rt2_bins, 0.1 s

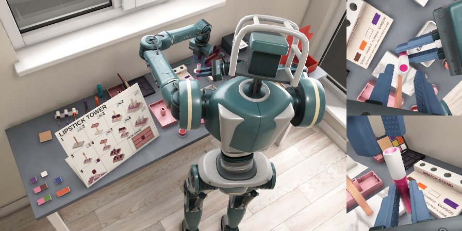R 517 106 138, 9 95 -29, 100 -9 0, 16. L 514 109 219, -1 0 -100, -65 -76 1, 30. Base. Camera -686 321 1366, 60 -5 -80, -4 -100 2

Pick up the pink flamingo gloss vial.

0 128 128 128 128 128 128 254 128 128 126 129 127 128 185 128 128 128
